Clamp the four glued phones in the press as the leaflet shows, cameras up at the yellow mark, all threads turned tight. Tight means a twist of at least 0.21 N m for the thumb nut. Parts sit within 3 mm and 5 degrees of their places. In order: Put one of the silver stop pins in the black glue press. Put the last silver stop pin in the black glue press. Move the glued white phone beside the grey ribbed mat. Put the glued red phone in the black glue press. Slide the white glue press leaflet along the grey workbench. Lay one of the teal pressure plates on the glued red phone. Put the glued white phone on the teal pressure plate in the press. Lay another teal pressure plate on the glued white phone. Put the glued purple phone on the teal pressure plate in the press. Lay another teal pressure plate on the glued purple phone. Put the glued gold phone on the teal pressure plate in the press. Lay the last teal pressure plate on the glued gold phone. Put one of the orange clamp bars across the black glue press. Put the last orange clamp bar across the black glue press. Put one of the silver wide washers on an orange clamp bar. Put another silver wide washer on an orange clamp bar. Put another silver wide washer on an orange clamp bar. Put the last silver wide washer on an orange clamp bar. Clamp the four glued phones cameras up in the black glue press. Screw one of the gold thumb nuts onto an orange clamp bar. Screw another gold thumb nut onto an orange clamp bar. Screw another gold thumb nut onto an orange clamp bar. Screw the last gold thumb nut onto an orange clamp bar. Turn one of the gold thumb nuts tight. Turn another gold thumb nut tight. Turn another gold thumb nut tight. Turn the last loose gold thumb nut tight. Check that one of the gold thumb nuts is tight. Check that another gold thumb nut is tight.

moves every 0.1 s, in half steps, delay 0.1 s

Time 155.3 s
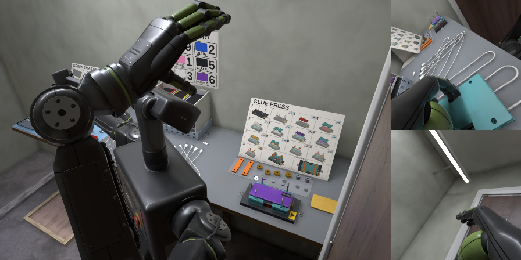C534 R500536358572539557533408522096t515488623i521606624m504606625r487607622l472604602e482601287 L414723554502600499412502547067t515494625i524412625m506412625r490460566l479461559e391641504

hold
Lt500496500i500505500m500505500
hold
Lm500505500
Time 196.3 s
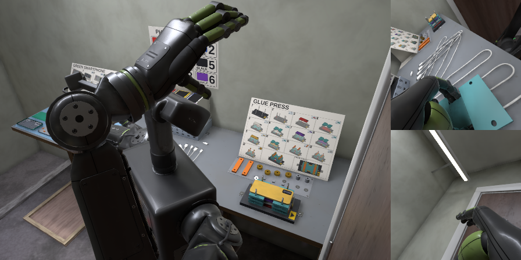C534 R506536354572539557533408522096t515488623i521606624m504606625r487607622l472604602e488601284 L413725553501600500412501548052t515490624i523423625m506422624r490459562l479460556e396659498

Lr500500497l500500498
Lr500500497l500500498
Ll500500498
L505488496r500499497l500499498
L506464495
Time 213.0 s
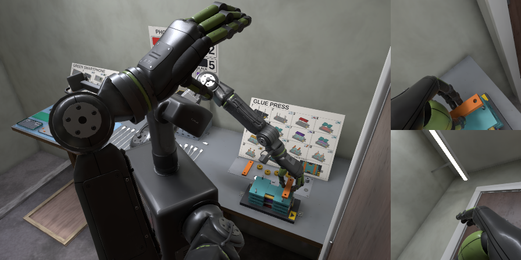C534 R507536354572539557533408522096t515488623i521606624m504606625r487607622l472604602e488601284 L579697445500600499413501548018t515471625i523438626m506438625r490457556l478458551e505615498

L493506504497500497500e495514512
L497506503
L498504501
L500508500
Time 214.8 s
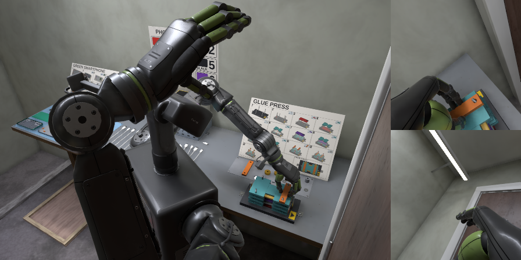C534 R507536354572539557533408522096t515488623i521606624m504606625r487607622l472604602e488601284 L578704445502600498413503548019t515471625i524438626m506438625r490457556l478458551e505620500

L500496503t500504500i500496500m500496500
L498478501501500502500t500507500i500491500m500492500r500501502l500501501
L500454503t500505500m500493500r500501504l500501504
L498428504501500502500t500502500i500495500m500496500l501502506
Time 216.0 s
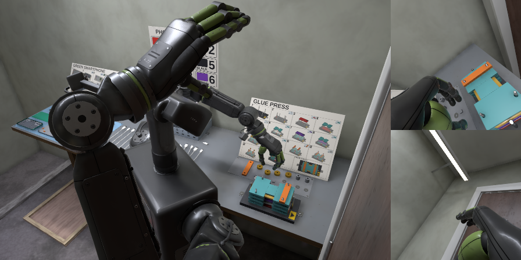C534 R507536354572539557533408522096t515488623i521606624m504606625r487607622l472604602e488601284 L564694478501600499413502548032t515477625i524430626m506430625r490460566l478461559e477624518

L455530605500500500500e429546528
L455532605e434542521
L457538601500500500500e445540515
L469556575e468536509
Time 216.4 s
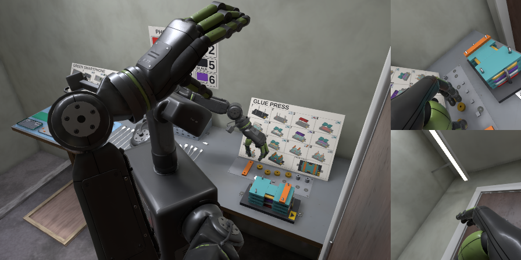C534 R507536354572539557533408522096t515488623i521606624m504606625r487607622l472604602e488601284 L555701500502600499412502548032t515477625i524430626m506430625r490460566l478461560e463633523

L483572545500500500500
L494564518
L499546506
L502522499
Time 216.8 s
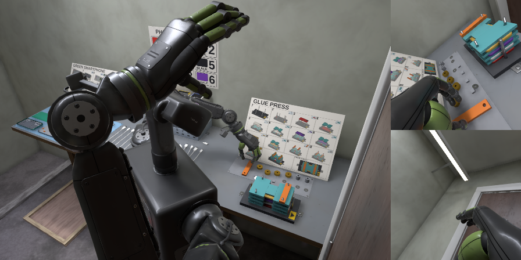C534 R507536354572539557533408522096t515488623i521606624m504606625r487607622l472604602e488601284 L552715507502600498412502548032t515477625i524430626m506430625r490460566l478461560e462640524

hold
hold
hold
hold
hold
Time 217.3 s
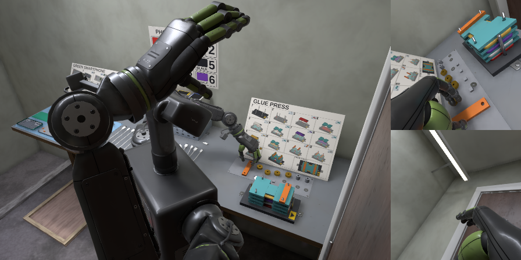C534 R507536354572539557533408522096t515488623i521606624m504606625r487607622l472604602e488601284 L552715507502600499412502548032t515477625i524430626m506430625r490460566l478461560e462640524

L502500499
L503500497
hold
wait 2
L499510496t500498500i500501500m500502500
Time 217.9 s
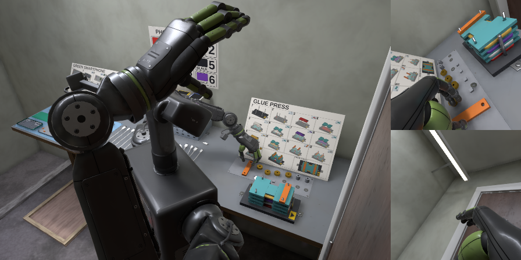C534 R507536354572539557533408522096t515488623i521606624m504606625r487607622l472604602e488601284 L552716506502600499412502548032t515477625i524430626m506430625r490460566l478461560e463640524

L498522494
L499530496500498500500m500501500
L502530499
L500528500
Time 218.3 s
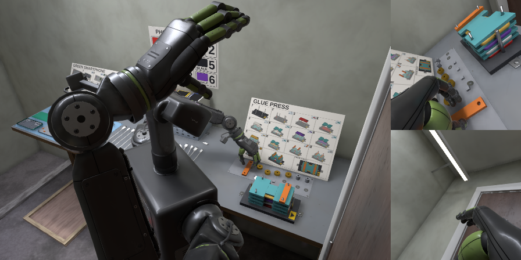C534 R507536354572539557533408522096t515488623i521606624m504606625r487607622l472604602e488601284 L552721505502600499412502547029t515475625i524431626m506431625r490460566l478461560e464643524

L500522500
hold
L502502499
hold
hold
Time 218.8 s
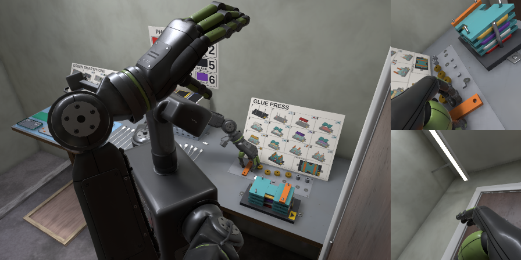C534 R506536354572539557533408522096t515488623i521606624m504606625r487607622l472604602e488601284 L552724505502600499412502547030t515476625i524431626m506431625r490460566l478461560e464644524

Lt500493500i500507500m500505500
hold
Li500508499m500505499
Lt500491499i500508499m500506500
Lt500494499i500502499
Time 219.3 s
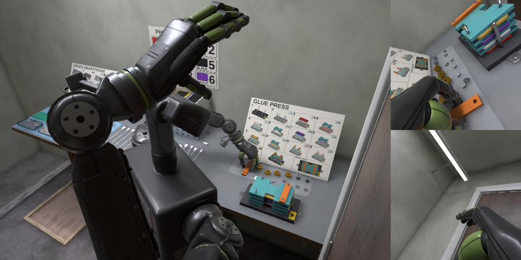C534 R506536354572539557533408522096t515488623i521606624m504606625r487607622l472604602e488601284 L552724505502600499412502547020t515472625i524438626m506436625r490460566l478461560e464644524

Lt500497499m500505500
Lt500492498i499503499m500501499
Lt501487497i499506499m500502498r500500497l501500498
Lt501486497
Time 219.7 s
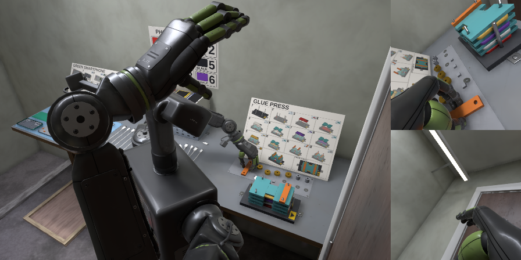C534 R506536354572539557533408522096t515488623i521606624m504606625r487607622l472604602e488601284 L552724505502600499412502547019t515473625i524439625m506438626r490460566l478461560e464644524

Lm500503498r500500497l501499497
Lr500500497
Li499506498r500500497l501500498
Lr500500497l500500498
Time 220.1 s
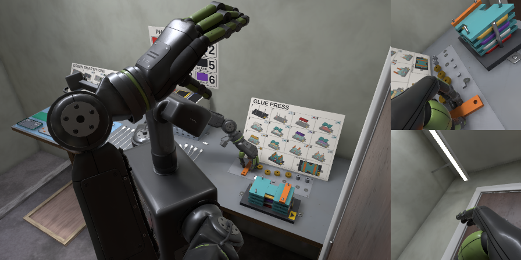C534 R506536354572539557533408522096t515488623i521606624m504606625r487607622l472604602e488601284 L552724505502600499412502547018t515471625i524439626m507438625r490460561l479460556e464644524

L502498499
L502482499r500500497l500500498e500488503
L503458500e497474500
L503432500501500502500m499505498r500499498l500499498
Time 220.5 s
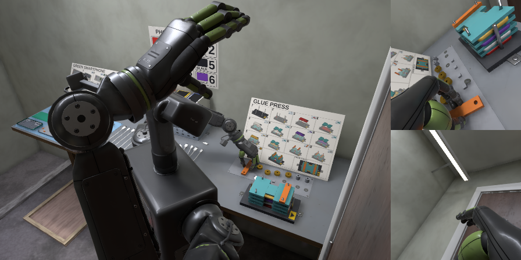C534 R507536354572540557533408522096t515488623i521606624m504606625r487607622l472604602e488601284 L552720505502600499412502547018t515471625i524439626m507437625r491460558l479460554e464642524

L501416494
L503412472503500503500
L506420445t502488497r499499499l500499498
L512436417e519454492
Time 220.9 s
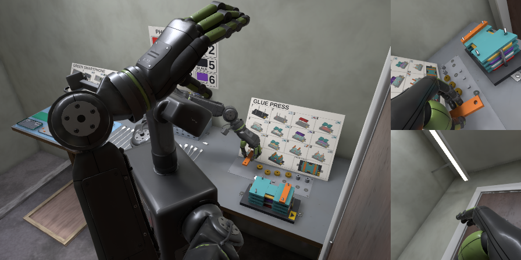C534 R506536354572539557533408522096t515488623i521606624m504606625r487607622l472604602e488601284 L553703500500600500412500548018t515471625i524439626m506437625r490459557l478459552e462633523

L513450398e529450488
L514458389r500499499e541450484
L513458390e547452479
L514456389498500501500e553450474
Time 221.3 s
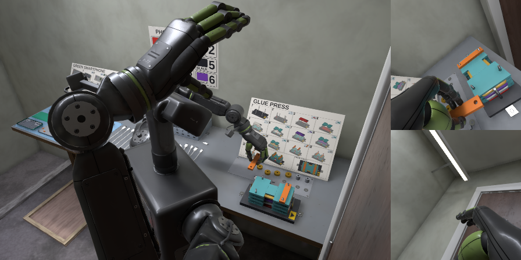C534 R507536354572539557533408522096t515488623i521606624m504606625r487607622l472604602e488601284 L555693477500600501412500548018t515471625i524439626m506438625r490458556l478458551e470622520

L512464393e557450468
L511494410
L507524434
L503538463
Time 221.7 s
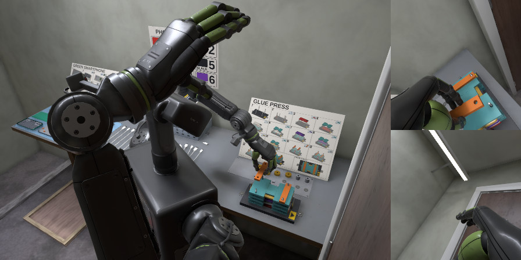C534 R507536354572539557533408522096t515488623i521606624m504606625r487607622l472604602e488601284 L557691457499600500412499548018t515471625i524439626m506438625r490458556l478458551e482615514

L501536489
L498522501
L500508503
hold
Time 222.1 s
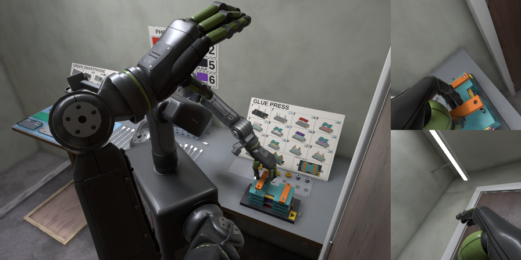C534 R507536354572539557533408522096t515488623i521606624m504606625r487607622l472604602e488601284 L558696456499600500412500548018t515471625i524439626m506438625r490458556l478458551e485618513

hold
hold
L495500504499498498500
L492504506496496498500
L491506508494496499500
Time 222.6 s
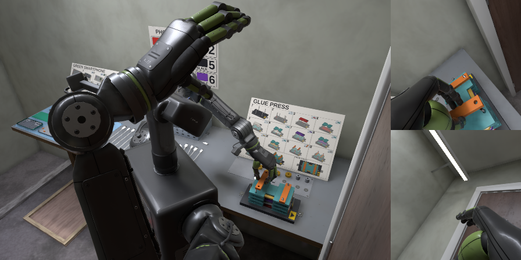C534 R507536354572539557533408522096t515488623i521606624m504606625r487607622l472604602e488601284 L557697456500600499412501547018t515471625i524439626m506438625r490458556l478458551e483618514

L491506508494496499500
L492504506497496500500
L495504504
L498506501
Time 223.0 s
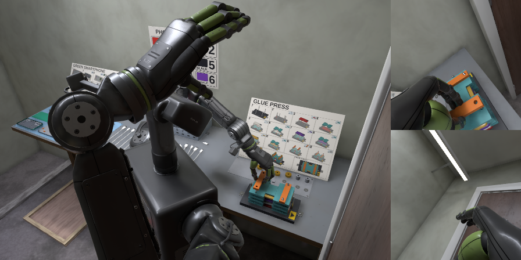C534 R507536354572539557533408522096t515488623i521606624m504606625r487607622l472604602e488601284 L556698457501600496410502544018t515471625i524439626m506438625r490458556l478458551e481620516

L500508500
L503510500
L501510502e504502499
L500510500e504500499
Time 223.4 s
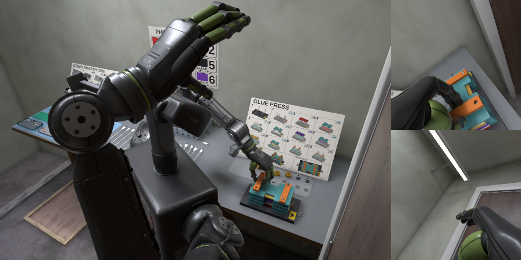C534 R507536354572539557533408522096t515488623i521606624m504606625r487607622l472604602e488601284 L556700457500600496410502544018t515471625i524439626m506438625r490458556l478458551e482621516

L500508500e503504500
L500510500e503506500
L500510500e503506500
L500510500e504510502
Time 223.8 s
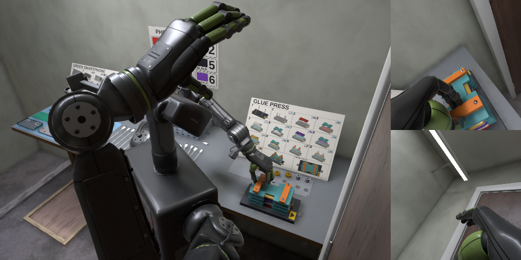C534 R507536354572539557533408522096t515488623i521606624m504606625r487607622l472604602e488601284 L556702457500600496410502544018t515471625i524439626m506438625r490458556l478458551e483622516

L500508503e501506502
L500504503e500502500
L500500500
hold
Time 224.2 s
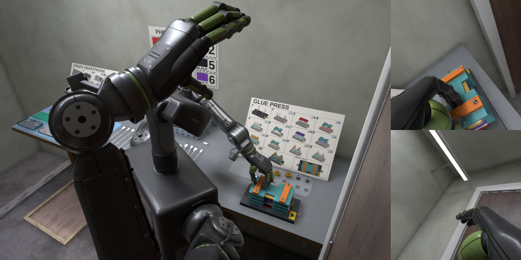C534 R507536354572539557533408522096t515488623i521606624m504606625r487607622l472604602e488601284 L555704457500600496410502544018t515471625i524439626m506438625r490458556l478458551e483623516

hold
L501500502t501494499i499503499m500502500
Lt501500500i500501500m500501500
Lt500502500i500498500m500498500
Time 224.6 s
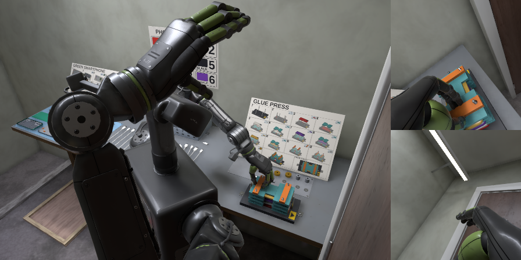C534 R507536354572539557533408522096t515488623i521606624m504606625r487607622l472604602e488601284 L556704457501600496410502544018t515471625i524438626m506437625r490458556l478458551e483623516

L500494500t500504500i500496500m500496500
L500476500t500507499i500490499m500491499r500501502l500501501
L500454503503500500500t500506499m500493500r500503503l501503503
L502432512506504501500t500503499i500495500m500497500r500501506l500501504e476476502
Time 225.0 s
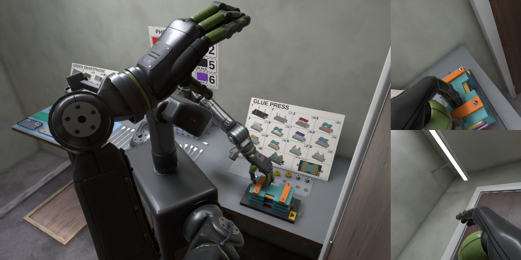C534 R507536354572539557533408522096t515488623i521606624m504606625r487607622l472604602e488601284 L556701457501600496410502544030t515477625i524432625m506431625r490458557l478459551e482620515

L505424525506512501500t500499499r500501504l500501503e468490509
L508458550503524500500t500498500r500500503l500501506e468534521
L512500573501536502500i500501500r500500502e469576531
L513526591500542503500r500500502e481600527
